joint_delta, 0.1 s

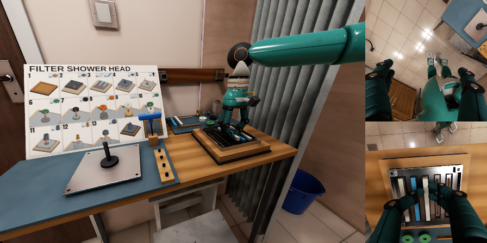R joints -12 80 16 115 83 -89 -39, 276 -486 51, -7 6 -100, 55 84 1, 6, tips 0 -12 145, 12 11 146, -12 11 147. L joints 123 76 -67 115 -54 104 -17, 341 184 389, 0 0 -100, 0 -100 0, 126, tips 0 75 145, 12 -74 147, -12 -74 147. Torso joints 465. Base. Head -52 22. Camera 165 -73 251, 58 -73 -37, -78 -62 0

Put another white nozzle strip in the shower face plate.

R501500499499500501499501t500499500i500501500m500501500 L500499500499500500500500 B500500500
